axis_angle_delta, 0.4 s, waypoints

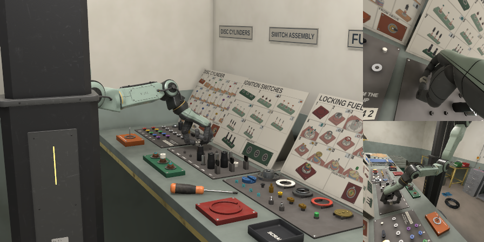R 243 -578 838, 0 0 -100, -25 -97 0, 6, tips 23 37 129, 24 72 131, 8 52 80, -13 49 72. Base. Camera -1456 63 1347, 92 -31 -22, -32 -95 -1

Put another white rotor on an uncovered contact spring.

position: -2.3 5.1 3.5; rotation: -0.04 -0.01 1.00 5.3; gripper: 0.0; thumb: 0.1 0.3 -0.1; index: 0.1 -0.3 -0.1; middle: 0.0 0.1 -0.3; ring: 0.0 0.1 -0.3
base: 0.0 0.0 0.0
